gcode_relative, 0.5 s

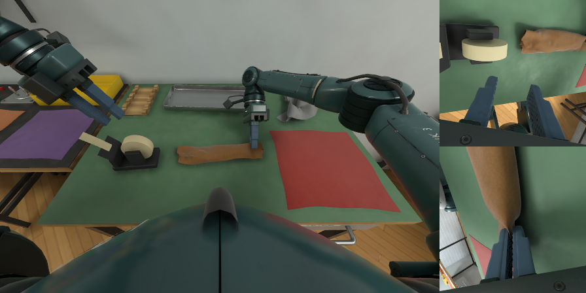R 437 -109 841, -73 0 -68, 68 6 -73, 4. L 374 236 1011, 2 -44 -90, -6 -90 44, 37. Base. Head 0 50. Camera 106 0 1227, 64 0 -77, 0 -100 0

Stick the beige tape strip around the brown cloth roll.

T1 G91 G1 X0.0 Y0.0 Z0.0 A0.0 B0.0 C0.0 S0.7
T2 G91 G1 X-0.1 Y78.9 Z15.1 A-8.4 B1.9 C4.4 S32.7
